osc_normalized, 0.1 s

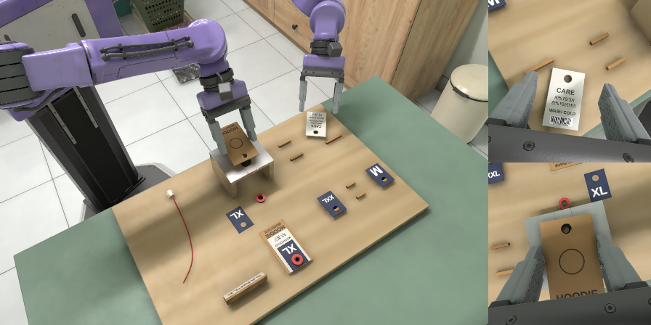R 556 98 967, 46 -20 -86, -39 -92 0, 61. L 625 326 925, 33 -56 -76, -86 -51 0, 71. Camera 906 -266 1568, -40 44 -80, 78 63 -5

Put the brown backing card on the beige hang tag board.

[0.000, 0.000, 0.000, 0.000, 0.000, 0.000, -0.20, 0.000, 0.000, 0.000, 0.000, 0.000, 0.000, -0.51]
